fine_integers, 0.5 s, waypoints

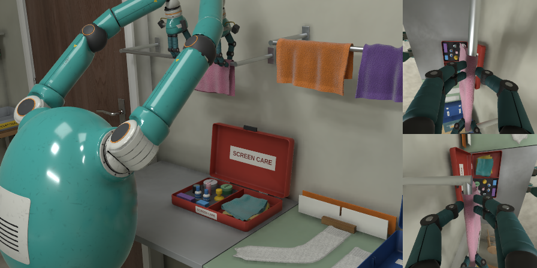R 560 -99 549, 25 0 -97, -97 -1 -25, 16, tips 0 -19 146, 12 13 148, -12 13 147. L 558 96 551, 25 0 -97, 97 0 25, 13, tips 0 18 146, 12 -13 148, -12 -13 148. Base. Camera -761 -1204 846, 70 65 -31, 67 -74 -4
55991,-9884,54880,-20917,20785,-2697,1561,0,-1938,14593,1151,1321,14788,-1151,1344,14739,55835,9592,55054,20872,20849,2606,1345,0,1755,14596,1151,-1292,14758,-1152,-1309,14754,0,0,0

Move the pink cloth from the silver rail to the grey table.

55977,-9876,55407,-20912,20788,-2710,0,0,-553,14119,1152,83,14312,-1152,180,14274,55881,9651,55467,20865,20852,2607,58,0,1028,14348,1152,-556,14453,-1152,-584,14488,3,-7,0
